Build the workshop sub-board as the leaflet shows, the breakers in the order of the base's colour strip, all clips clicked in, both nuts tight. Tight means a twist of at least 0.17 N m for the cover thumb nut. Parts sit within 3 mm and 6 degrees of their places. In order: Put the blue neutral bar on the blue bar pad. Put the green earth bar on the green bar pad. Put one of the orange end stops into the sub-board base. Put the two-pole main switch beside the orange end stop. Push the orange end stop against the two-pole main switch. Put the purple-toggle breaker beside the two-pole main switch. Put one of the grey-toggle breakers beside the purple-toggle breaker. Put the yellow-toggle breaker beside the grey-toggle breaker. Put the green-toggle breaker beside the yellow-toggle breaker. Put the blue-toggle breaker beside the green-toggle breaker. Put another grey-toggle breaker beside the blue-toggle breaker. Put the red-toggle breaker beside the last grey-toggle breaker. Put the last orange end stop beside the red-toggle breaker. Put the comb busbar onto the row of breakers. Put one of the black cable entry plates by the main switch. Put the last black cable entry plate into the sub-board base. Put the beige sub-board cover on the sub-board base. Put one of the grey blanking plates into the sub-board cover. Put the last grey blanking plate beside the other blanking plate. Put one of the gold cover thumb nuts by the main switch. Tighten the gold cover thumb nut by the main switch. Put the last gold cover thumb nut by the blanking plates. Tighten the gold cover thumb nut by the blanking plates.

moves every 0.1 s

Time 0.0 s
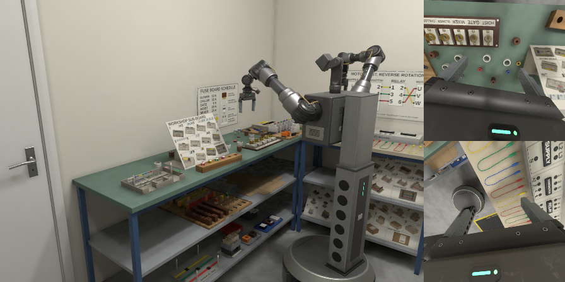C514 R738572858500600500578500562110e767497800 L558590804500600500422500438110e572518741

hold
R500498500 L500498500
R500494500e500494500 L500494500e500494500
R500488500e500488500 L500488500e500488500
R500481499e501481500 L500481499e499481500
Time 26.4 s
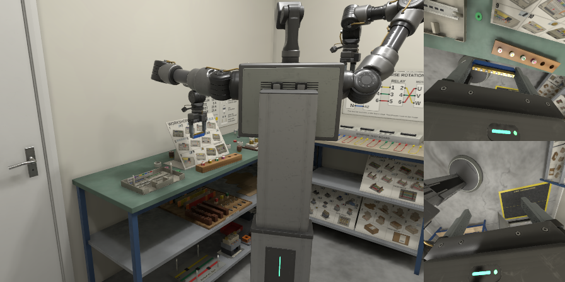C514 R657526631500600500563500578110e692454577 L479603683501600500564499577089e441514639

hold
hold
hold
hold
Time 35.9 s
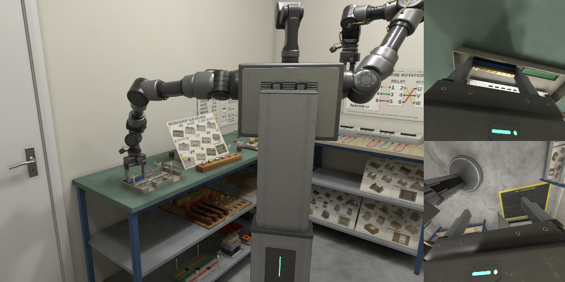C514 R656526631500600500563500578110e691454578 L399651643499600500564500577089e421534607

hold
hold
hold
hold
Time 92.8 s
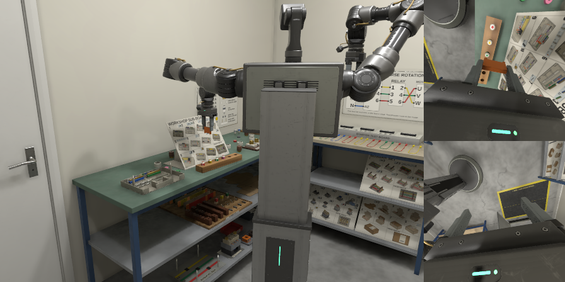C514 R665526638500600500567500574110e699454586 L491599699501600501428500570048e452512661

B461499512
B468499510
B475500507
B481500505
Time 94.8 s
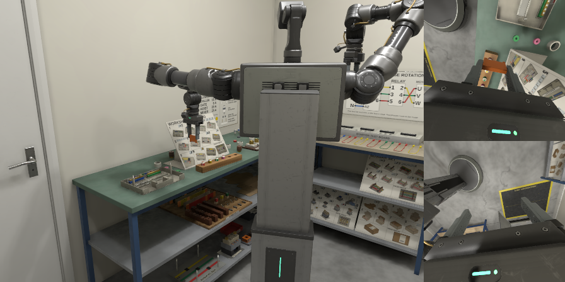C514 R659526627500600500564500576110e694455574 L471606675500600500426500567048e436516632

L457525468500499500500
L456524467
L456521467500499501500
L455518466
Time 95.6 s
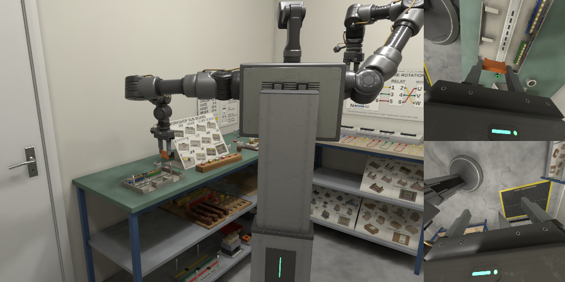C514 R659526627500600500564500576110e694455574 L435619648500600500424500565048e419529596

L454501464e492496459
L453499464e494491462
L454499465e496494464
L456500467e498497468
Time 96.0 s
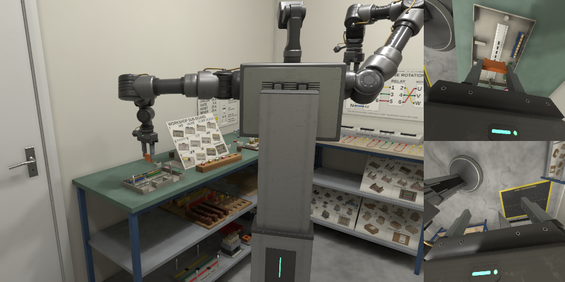C514 R659526627500600500564500576110e694455574 L419619636500600500424500565048e417527580

L460500470500499500500e499497474
L471500478e499499483
L481500485e500497489
L492500493e500495496
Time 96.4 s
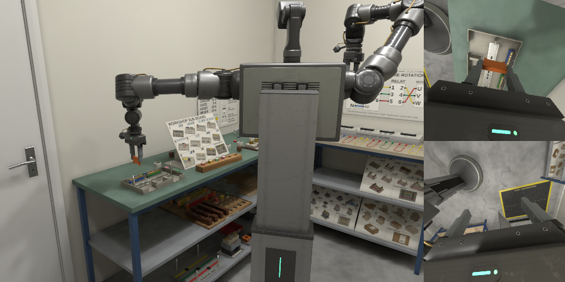C514 R659526627500600500564500576110e694455574 L406619626500600500424500565048e417526572

Le499495500
hold
hold
hold
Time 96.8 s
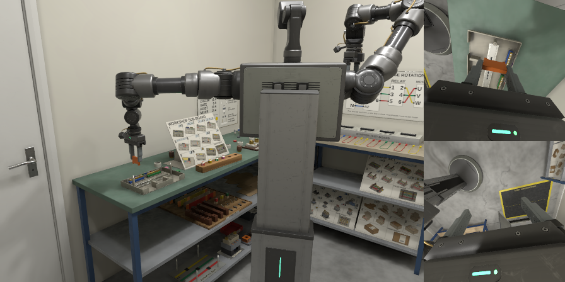C514 R659526627500600500564500576110e694455574 L405619626500600500424500565048e417525572

L501506500
L502514500500499500500
L503526500
L503535500
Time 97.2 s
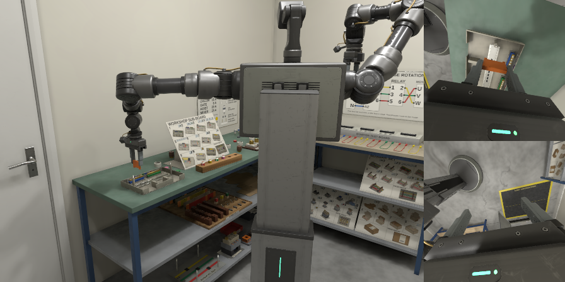C514 R659526627500600500564500576110e694455574 L406626626500600500423500564048e417526574

L501540500e500510518
L500539500
L500532500500499501500
L500525499e501501520
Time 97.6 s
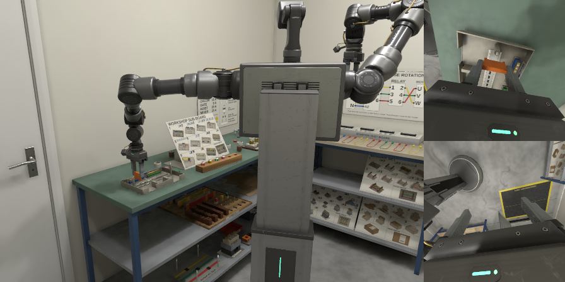C514 R659526627500600500564500576110e694454574 L406640626500600500423500564048e417529581

L500517499e501498518
L501512499e501498514
hold
L500502500
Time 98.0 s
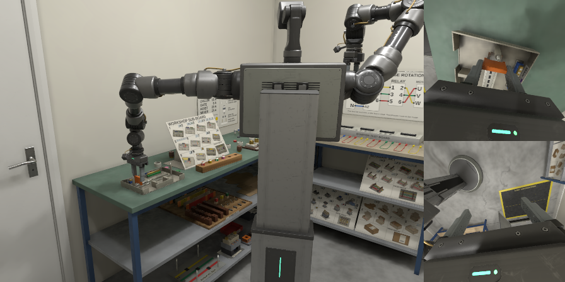C514 R659526627500600500564500576110e694455574 L406645626499600500423500563048e418528587

hold
hold
hold
hold
L499501498500500499500
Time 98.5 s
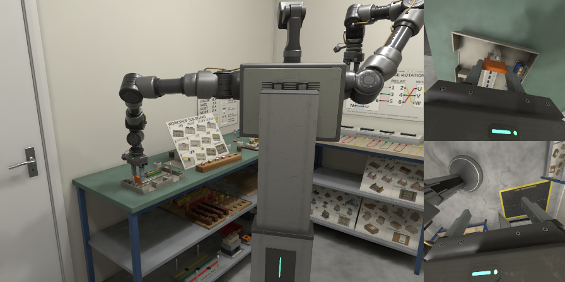C514 R659526627500600500564500576110e694455574 L406645626500600500423500563048e418528587

L497503495
L496506494501501499500e500498503
L497509496e501498508
L499511498e501501513
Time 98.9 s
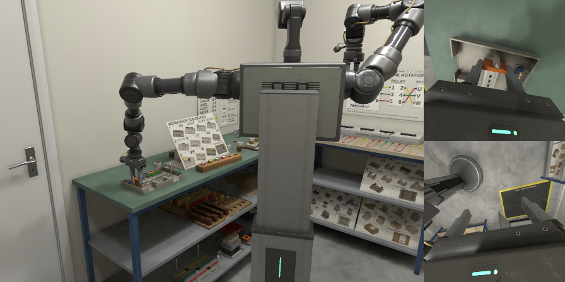C514 R659526627500600500564500576110e694454574 L405648624501600501423500564048e418528588

L500513500e502502515
L500514500
L500517500
L500518500
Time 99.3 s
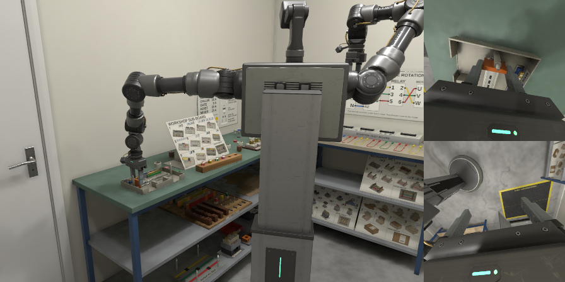C514 R661526627499600500564501576110e694455574 L405648624500600501423499564049e418528592

hold
L495505502500500499500
hold
hold
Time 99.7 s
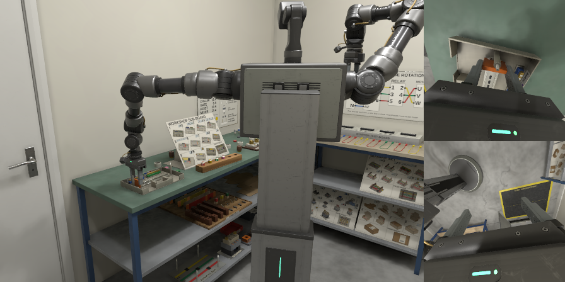C514 R659526627500600500564500576110e694455574 L405648624500600501423500564049e418528590

L497504501
hold
hold
L498503501
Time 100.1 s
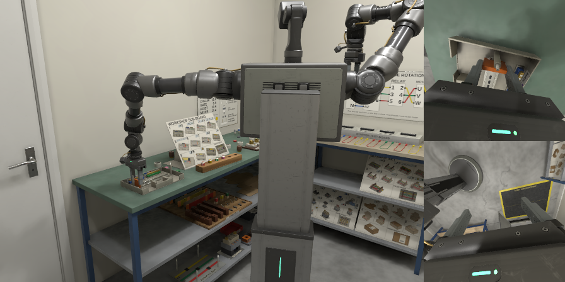C514 R660526627500600500564500576110e694455574 L405648624500600501423500564048e418528591

L498502501
L499501500
L499500500
L500500500
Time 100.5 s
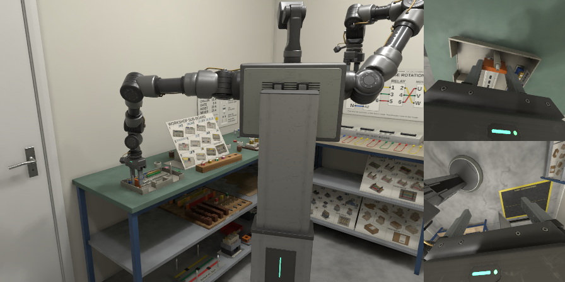C514 R659526627500600500564500576110e694455574 L405648624500600501423500564048e418527590

L500499500
L500498500
hold
hold
hold
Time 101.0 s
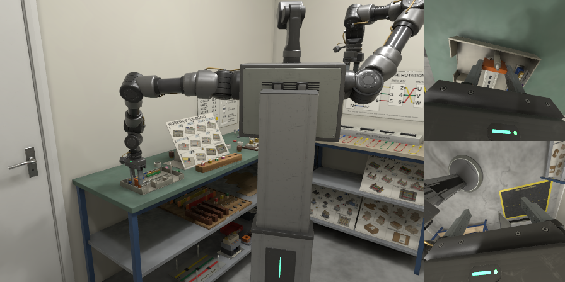C514 R659526627500600500564500576110e694455574 L405648624500600501424500564048e418527590

L500499500500500500514
L500498500e500497503
L500491500e499493498
L500482500e497490489
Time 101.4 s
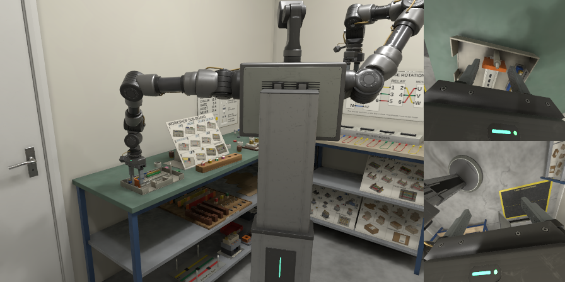C514 R659526627500600500564500576110e694454574 L404646624500600501424500565062e418526590

L500467500
L502455500
L509450503500503500500
L519455509500507500503
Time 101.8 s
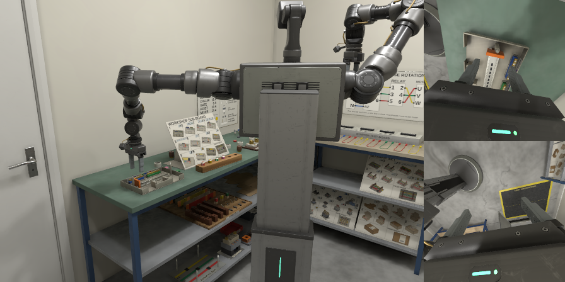C514 R659526627500600500564500576110e694454574 L406632625500600501424499565062e417520580

L534471517499513500500
L546488525499517500500
L553499529499520500500
L554501530500521500500
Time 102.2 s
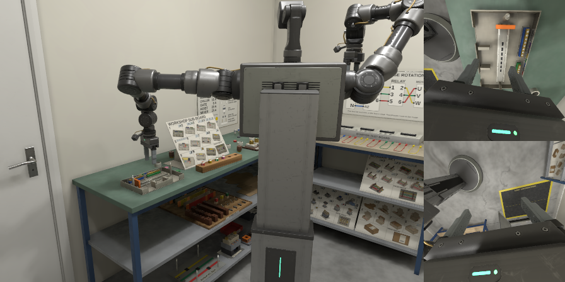C514 R659526627500600500564500576110e694454574 L424624634500600500442499582065e417519583

L555501528500521499500
L555500527500520499500
L554500526500520500500
L554500528500520500500
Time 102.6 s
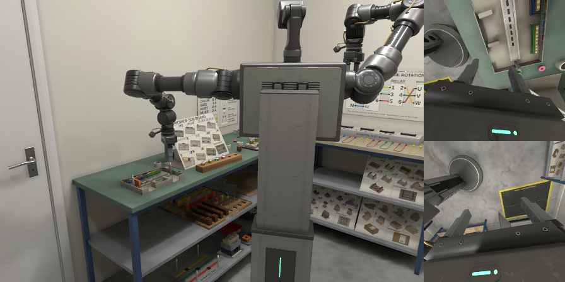C514 R659526627500600500564500576110e694454574 L445624645500600501467499594065e419524596

L553500528499520500500
L553500528499520500500
L554500528500520500500
L553500528500520500500e524511549
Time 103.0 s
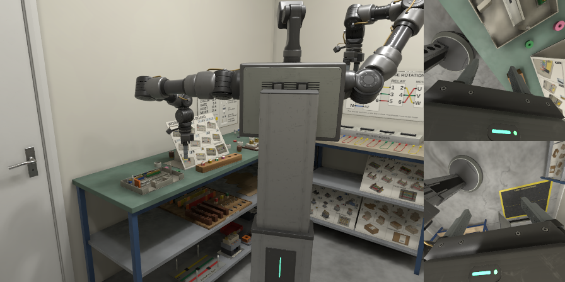C514 R659526628500600500564500576110e694454574 L466624656500600500494500600065e426531615

L553500527500520500500e529511550
L552499527500520500500e532510548
L549500524500518500500e533507544
L543500522500516500500e531498539
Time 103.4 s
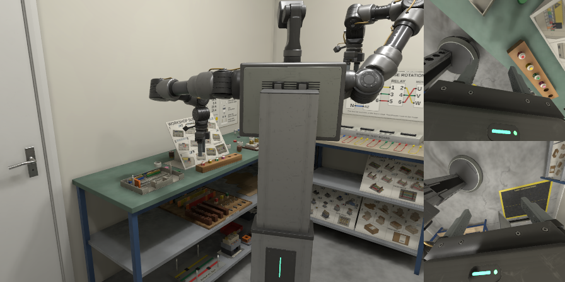C514 R659526627500600500564500576110e694454574 L486624666500600500520500598065e438535633

L531500516500512500500e524493529
L520499510500507500500e516495518
L509500504500503500500e507497508
hold
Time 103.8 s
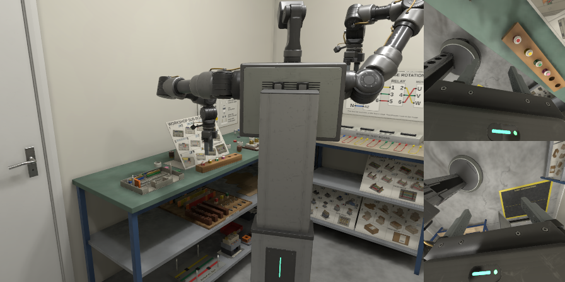C514 R659526627500600500564500576110e694454574 L494624670500600500529500596065e446533642

hold
hold
hold
B501500500
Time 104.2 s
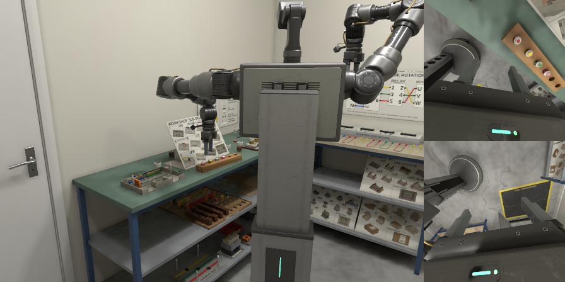C514 R659526627500600500564500576110e694455574 L494624670500600500529500596065e446533642

B505500498
B510500497
B516500494
B522500493
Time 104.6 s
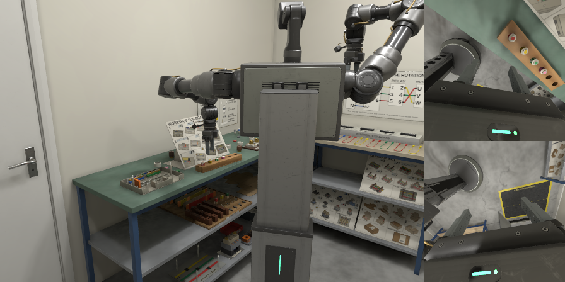C514 R661525630500600500565500576110e695455577 L496624675500600500530500595065e447533647

B528500491
B533500489
B538500487
B544499485
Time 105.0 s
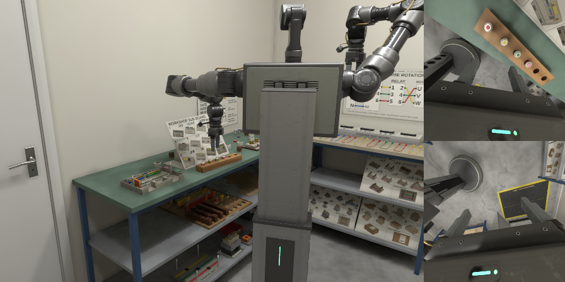C514 R668526642500600500568500574110e699455586 L504624691500600500533500594065e454533663

B548499484
B553499483
B557499484
B561499481
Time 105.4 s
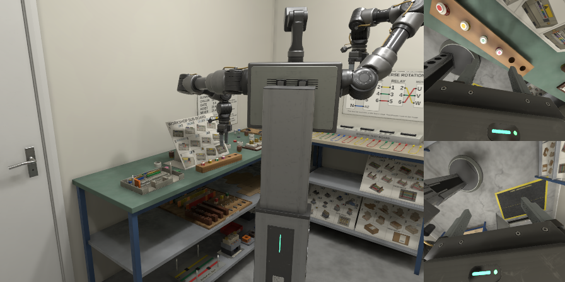C514 R679526658500600500571500570110e707455600 L518624716500600500538500593065e466533689

B564499480
B567499478
B570498477
L502500501 B573498476
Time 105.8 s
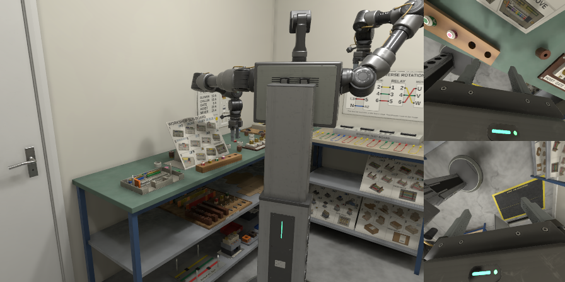C514 R693526678500600500576500565110e718455618 L537624746500600500544500590065e482533722

R502501500 B575498477
L501500501 B576498478
B577498476
B578498476
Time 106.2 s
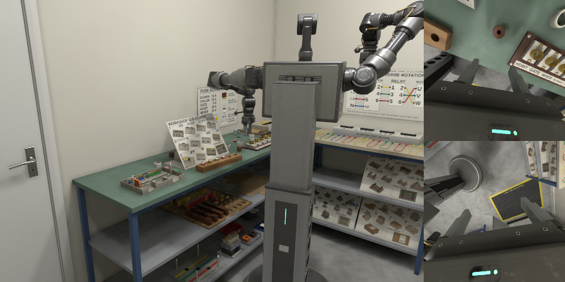C514 R712526700500600500580500560110e732455637 L560624778500600500550500587065e504533758

B578498476
B578498476
B577498476
B578498476
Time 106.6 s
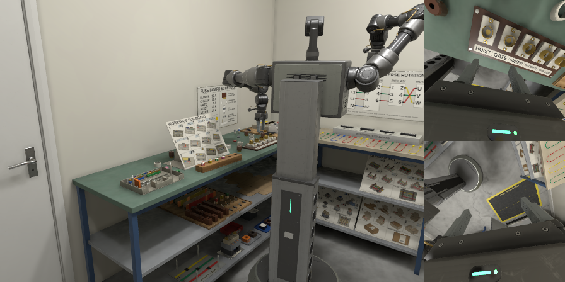C514 R732526720500600500584500554110e747455656 L586624809500600500556500583065e529533793

B576498476
B574498477
B571498478
B568499480
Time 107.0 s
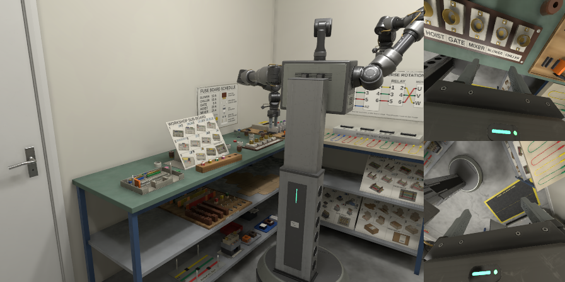C514 R753526738500600500588500548110e763455673 L613624837499600500561501579065e555533825

B565499480
B562499480
B559499480
B554499483
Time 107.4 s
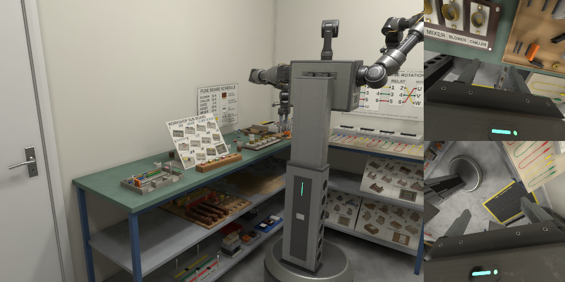C514 R770526752500600500590500543110e778455687 L636624858499600500566501575065e579533850

R500500500 B550499484
B545499485
B541499487
B535499490
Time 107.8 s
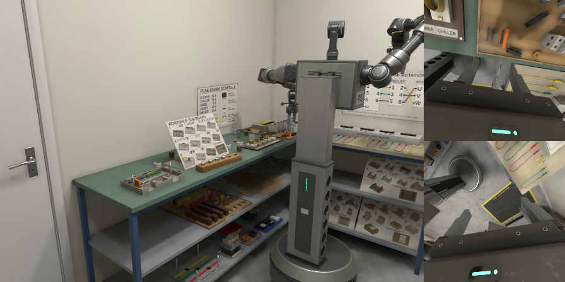C514 R784526761500600500592500539110e789455697 L655624873499600500569501572065e598533868

B531500492
B525500493
B520500493
B514500494
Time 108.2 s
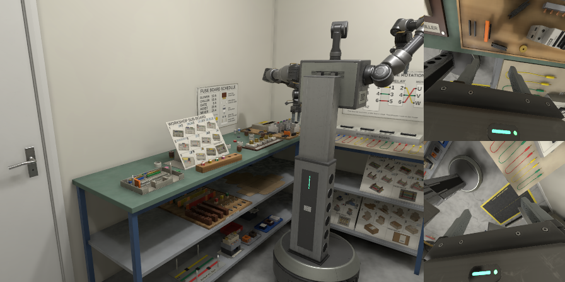C514 R791526766500600500593501538110e796455702 L664624881499600500570501571065e608533878

B508500497
hold
hold
hold
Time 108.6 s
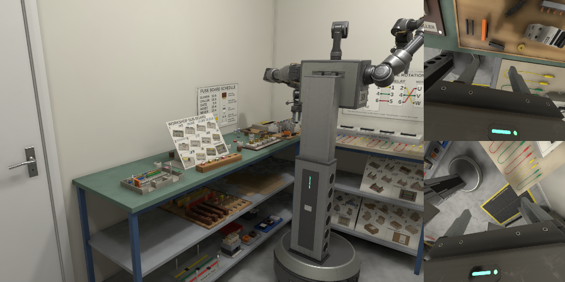C514 R791526766500600500593500538110e797455703 L665624881500600500570500571065e610533879

hold
hold
hold
L500500500
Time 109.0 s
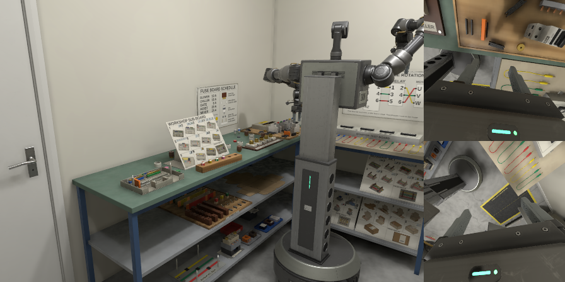C514 R792526766500600500593500537110e797455703 L665624882499600500570500571065e610533880

hold
hold
L501500508
L502500519
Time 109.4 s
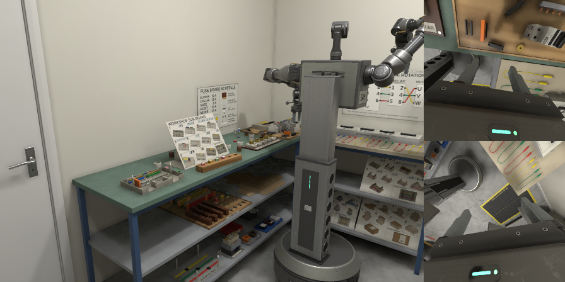C514 R791526766500600500593500537110e797455703 L665624883500600500570500571065e610533880

L504500535
L504500546
L505500553
L504499553
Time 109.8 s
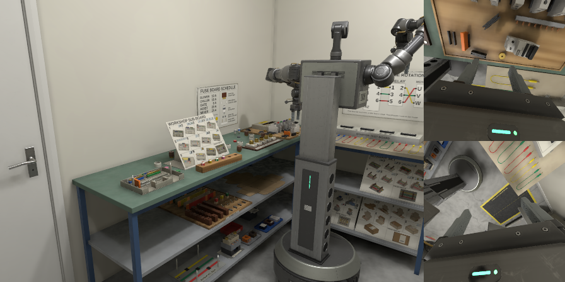C514 R791526766500600500593500537110e797455703 L667624901500600499570501571065e614533881

L504499551
L504500545
L503500533
L502500521501501500500
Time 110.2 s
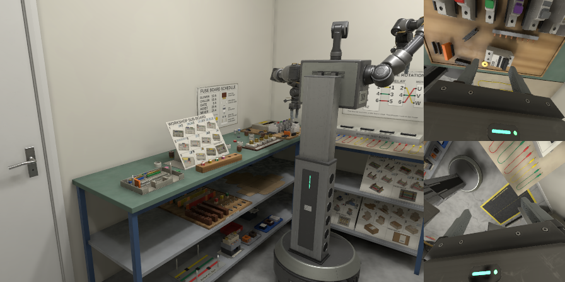C514 R792526766500600500593500537110e797455703 L668624917500600499570501571065e624533883

L501499510
hold
hold
hold
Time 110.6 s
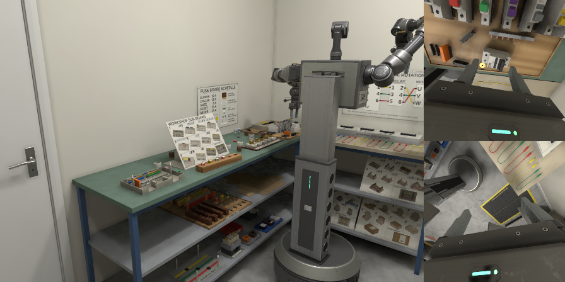C514 R791526766500600500593500537110e797455703 L669624919500600500571500570065e626533883

hold
L502504499
L505509498
L508514497
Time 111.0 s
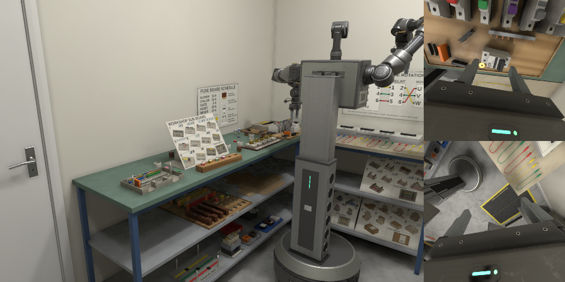C514 R791526766500600500593500537110e797455703 L670626918500600500571500570065e626534883

L510517497
L507515498
L503511499
hold
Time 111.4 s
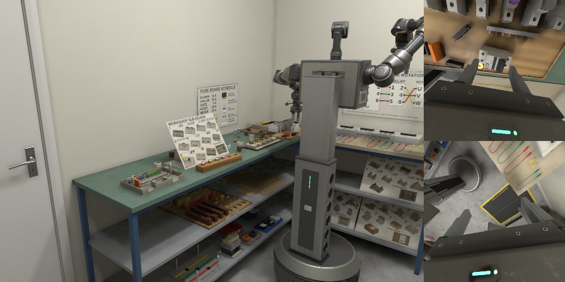C514 R792526766500600500593500537110e797455703 L672632918500600500571500570065e630537883

L500502500500501499500
hold
hold
hold
L500504499
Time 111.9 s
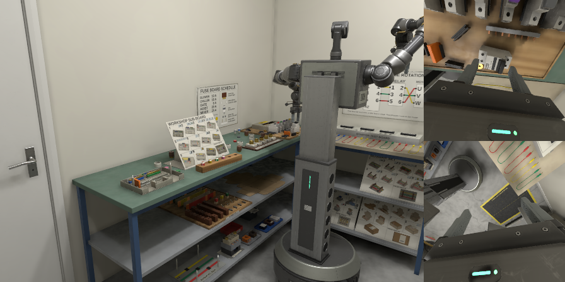C514 R791526766500600500593500537110e797455703 L672632918500600500572500570065e629537883

L500510499
L500515500
L500517500e507506500
L500514500
